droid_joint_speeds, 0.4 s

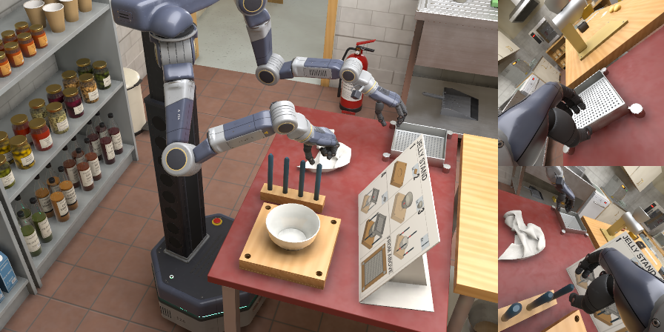R joints 50 43 -66 99 62 -73 -26, 494 -112 202, 7 9 -99, 56 82 12, 36, tips 15 21 124, 24 72 125, 6 73 125, -10 40 66, -21 39 59. L joints 42 19 -36 84 5 -47 8, 592 312 95, 25 4 -97, -95 -18 -26, 32, tips 15 -23 124, 21 -71 125, 5 -70 125, -12 -71 121, -28 -73 109. Torso joints 730. Base. Camera 916 -1296 1205, -37 67 -64, 88 48 0

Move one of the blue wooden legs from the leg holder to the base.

[0.00, 0.00, 0.00, 0.00, 0.00, 0.00, 0.00, 0.63, 0.000, 0.000, 0.000, 0.000, 0.000, 0.000, 0.000, 0.000, 0.000, 0.000, 0.000, 0.000, 0.000, 0.000, 0.000, 0.02, 0.00, 0.01, -0.07, 0.03, 0.07, -0.04, 0.67, 0.000, 0.000, 0.000, 0.000, 0.000, 0.000, 0.000, 0.000, 0.000, 0.000, 0.000, 0.000, 0.000, 0.000, 0.000, 0.000, 0.000, 0.000, 0.000]
